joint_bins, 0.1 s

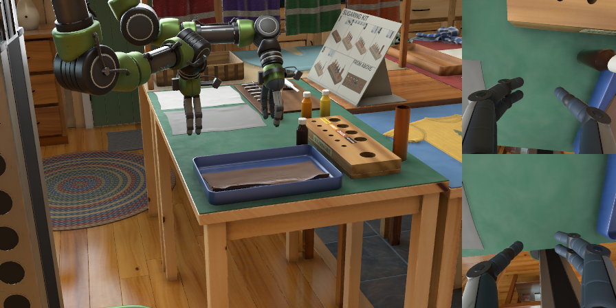R joints -48 3 90 30 -68 127, 341 144 874, 0 -2 -100, 11 -99 2, 50, tips 0 -34 146, 12 33 147, -12 33 147. L joints 1 16 74 38 -87 94, 570 169 875, 0 3 -100, 11 -99 -3, 49, tips 0 34 146, 12 -32 147, -12 -32 147. Torso joints 748. Base. Camera 274 -1411 1389, 10 93 -36, 99 -12 -3

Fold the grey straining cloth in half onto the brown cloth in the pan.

128 128 128 128 128 128 102 128 128 128 128 128 128 128 128 128 128 128 128 128 128 128 99 128 128 128 128 128 128 128 128 128 128 125 151 128
